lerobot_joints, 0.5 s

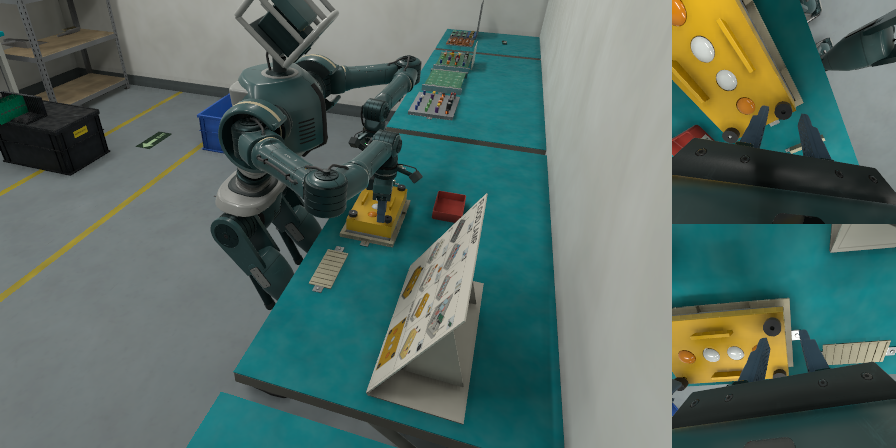R joints 90 38 -92 121 -92 88 -106, 365 -111 100, 1 0 -100, 15 -99 0, 42. L joints 94 36 -97 136 -91 83 148, 280 96 98, 0 -2 -100, -75 67 -1, 42. Torso joints 344. Base. Camera 583 -1194 826, -25 78 -57, 95 32 2
{"right_j1.pos": 90.2, "right_j2.pos": 38.3, "right_j3.pos": -92.4, "right_j4.pos": 121.0, "right_j5.pos": -91.6, "right_j6.pos": 88.0, "right_j7.pos": -105.6, "right_grip.pos": 38, "left_j1.pos": 94.4, "left_j2.pos": 36.5, "left_j3.pos": -97.2, "left_j4.pos": 136.2, "left_j5.pos": -90.9, "left_j6.pos": 83.4, "left_j7.pos": 147.7, "left_grip.pos": 38, "t1.pos": 344.2, "forward.pos": 0.0, "left.pos": 0.0, "turn_left.pos": 0.0}

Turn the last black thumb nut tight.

{"right_j1.pos": 90.4, "right_j2.pos": 35.4, "right_j3.pos": -92.9, "right_j4.pos": 116.6, "right_j5.pos": -91.3, "right_j6.pos": 87.6, "right_j7.pos": -159.6, "right_grip.pos": 38, "left_j1.pos": 93.7, "left_j2.pos": 36.1, "left_j3.pos": -97.0, "left_j4.pos": 136.2, "left_j5.pos": -91.4, "left_j6.pos": 83.6, "left_j7.pos": 162.9, "left_grip.pos": 38, "t1.pos": 345.9, "forward.pos": 0.1, "left.pos": -0.1, "turn_left.pos": 0.0}
